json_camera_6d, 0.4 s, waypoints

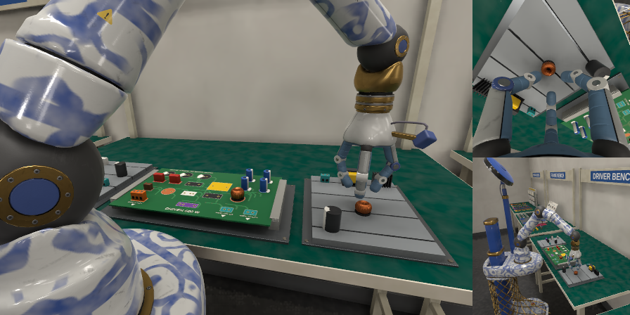R 249 57 490, 3 94 33, -100 3 0, 37, tips 0 -27 146, 23 13 146, -23 13 146. Base. Camera 299, -4 -94 -33
{"arm": {"position": [0.249, 0.057, 0.490], "rotation": [0.011, 0.328, -0.945, -1.000, 0.030, -0.001], "gripper": 0.037, "thumb": [0.000, -0.027, 0.146], "index": [0.023, 0.013, 0.146], "middle": [-0.023, 0.013, 0.146]}, "base": [0.000, 0.000, 0.000]}

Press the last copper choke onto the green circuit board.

{"arm": {"position": [0.258, 0.073, 0.493], "rotation": [-0.005, 0.327, -0.945, -1.000, 0.026, 0.014], "gripper": 0.038, "thumb": [0.000, -0.026, 0.146], "index": [0.022, 0.013, 0.146], "middle": [-0.023, 0.014, 0.146]}, "base": [0.000, 0.000, 0.000]}
